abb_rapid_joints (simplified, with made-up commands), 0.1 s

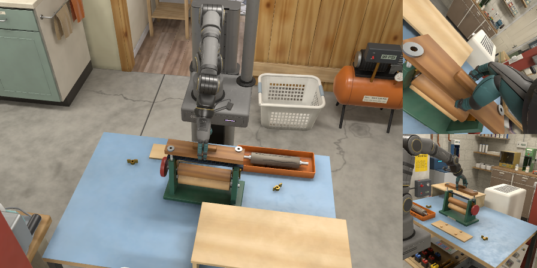R joints -20 11 -14 101 -7 32 14, 545 59 1078, 0 -1 -100, 100 -4 0, 50, tips 12 7 105, 20 70 105, 6 70 105. Torso joints 577. Base. Camera 1471 199 2024, -72 -12 -68, -16 99 0
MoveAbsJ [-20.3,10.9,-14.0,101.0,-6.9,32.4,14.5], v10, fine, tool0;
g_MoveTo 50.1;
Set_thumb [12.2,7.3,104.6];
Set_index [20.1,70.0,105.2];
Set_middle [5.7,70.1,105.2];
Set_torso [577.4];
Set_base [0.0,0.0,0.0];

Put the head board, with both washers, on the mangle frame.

MoveAbsJ [-20.4,10.9,-14.0,101.2,-7.0,32.1,14.6], v10, fine, tool0;
g_MoveTo 35.1;
Set_thumb [14.7,35.3,99.2];
Set_index [19.0,56.4,103.6];
Set_middle [4.9,55.3,101.6];
Set_base [-0.1,0.0,0.0];
